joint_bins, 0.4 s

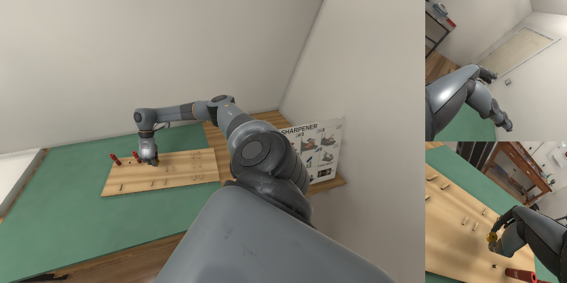R joints 53 57 -67 62 -65 81 61, 543 -241 904, 9 -3 -100, -57 82 -8, 10, tips 16 27 123, 25 63 125, 6 45 64, -13 42 57. L joints -45 80 67 137 -122 34 -40, 486 277 1347, 74 -67 -2, -66 -74 11, 96, tips 17 13 122, 29 -106 123, 6 -107 125, -18 -107 121. Torso joints 725. Base. Head -57 48. Camera 94 -66 1479, 37 -56 -74, -83 -55 0

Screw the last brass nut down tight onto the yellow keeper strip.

114 187 136 208 105 105 116 0 128 128 128 128 128 128 128 128 128 128 129 127 128 128 128 128 128 128 128 255 128 128 128 128 128 128 128 128 128 128 128 128 128 128 128 128 128 128
